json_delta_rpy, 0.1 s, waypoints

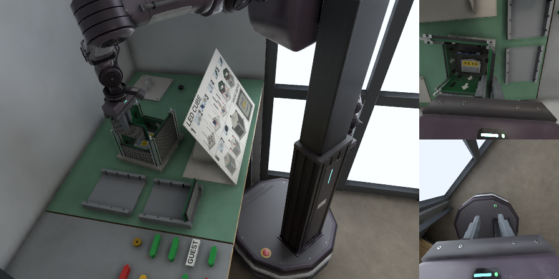R -40 -258 592, 0 0 -100, -100 0 0, 40. L 295 497 1011, 0 0 -100, -51 86 0, 11. Base. Camera -521 695 1724, 59 -37 -72, -59 -80 -8

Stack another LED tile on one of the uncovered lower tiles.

{"right": {"position": {"x": -0.7, "y": -0.1, "z": -0.1}}, "left": {"position": {"x": -0.4, "y": 0.3, "z": -24.2}, "grip": 0.00}, "base": {"forward": -0.1, "left": 0.0, "turn_left": 0.0}}
